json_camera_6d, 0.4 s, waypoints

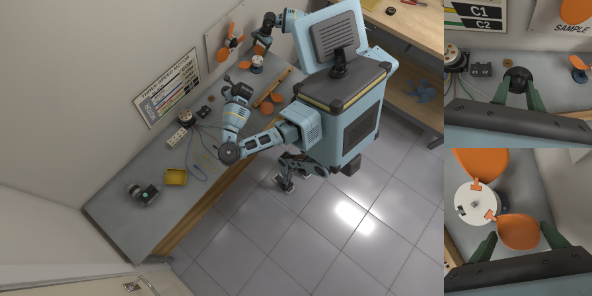R 233 -614 1698, -16 50 85, -64 -71 30, 87. L 31 -305 1456, -34 -19 92, 82 -53 19, 32. Base. Camera 1406, -3 -39 -92
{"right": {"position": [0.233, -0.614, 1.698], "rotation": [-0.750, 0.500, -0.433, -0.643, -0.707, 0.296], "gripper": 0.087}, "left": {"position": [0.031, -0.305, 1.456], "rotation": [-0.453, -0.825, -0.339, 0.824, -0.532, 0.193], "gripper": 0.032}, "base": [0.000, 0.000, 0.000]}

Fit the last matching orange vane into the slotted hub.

{"right": {"position": [0.233, -0.622, 1.669], "rotation": [-0.753, 0.494, -0.435, -0.637, -0.713, 0.292], "gripper": 0.087}, "left": {"position": [0.031, -0.305, 1.456], "rotation": [-0.452, -0.827, -0.334, 0.828, -0.528, 0.188], "gripper": 0.000}, "base": [0.000, 0.000, 0.000]}
